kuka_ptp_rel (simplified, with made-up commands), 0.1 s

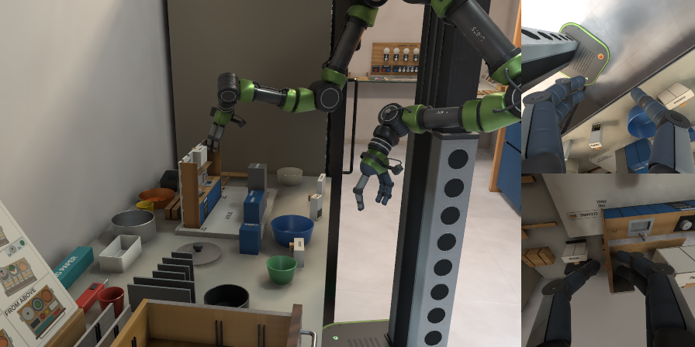R joints -11 17 87 -41 -102 -68, 612 -201 210, 32 -1 -95, 24 97 7, 22, tips 0 -20 145, 12 19 146, -12 19 146. L joints -50 -54 132 -41 -74 -91, 173 221 149, 0 0 -100, 87 49 0, 65, tips 0 42 145, 12 -40 146, -12 -41 147. Torso joints 838. Base. Camera 597 1382 640, -9 -94 -32, -100 10 0

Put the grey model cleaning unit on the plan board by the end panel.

R: PTP_REL {A1 -0.11, A2 0.21, A3 1.20, A4 -0.22, A5 -1.14, A6 -0.87}
R: GRIP(22.1)
L: GRIP(64.9)
